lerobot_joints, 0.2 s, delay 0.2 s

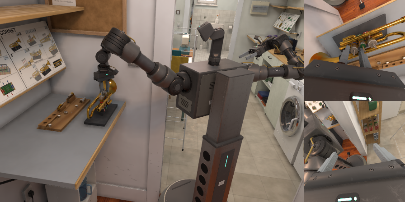R joints 88 124 -42 125 -61 77 -92, 196 -428 302, 32 81 -49, 87 -46 -18, 110. L joints 0 128 -4 117 -68 32 138, 342 543 150, 0 0 -100, -28 96 0, 28. Torso joints 714. Base. Camera -888 944 699, 78 -46 -43, -49 -87 5
{"right_j1.pos": 87.6, "right_j2.pos": 123.8, "right_j3.pos": -41.8, "right_j4.pos": 124.7, "right_j5.pos": -60.8, "right_j6.pos": 77.1, "right_j7.pos": -92.2, "right_grip.pos": 100, "left_j1.pos": 0.4, "left_j2.pos": 128.2, "left_j3.pos": -3.8, "left_j4.pos": 116.9, "left_j5.pos": -67.9, "left_j6.pos": 32.0, "left_j7.pos": 138.4, "left_grip.pos": 26, "t1.pos": 714.5, "forward.pos": 0.0, "left.pos": 0.0, "turn_left.pos": 0.0}

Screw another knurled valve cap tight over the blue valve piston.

{"right_j1.pos": 87.6, "right_j2.pos": 123.8, "right_j3.pos": -41.8, "right_j4.pos": 124.7, "right_j5.pos": -60.8, "right_j6.pos": 77.1, "right_j7.pos": -92.2, "right_grip.pos": 100, "left_j1.pos": 0.4, "left_j2.pos": 128.1, "left_j3.pos": -3.8, "left_j4.pos": 116.9, "left_j5.pos": -67.9, "left_j6.pos": 32.0, "left_j7.pos": 138.9, "left_grip.pos": 0, "t1.pos": 714.5, "forward.pos": 0.0, "left.pos": 0.0, "turn_left.pos": 0.0}
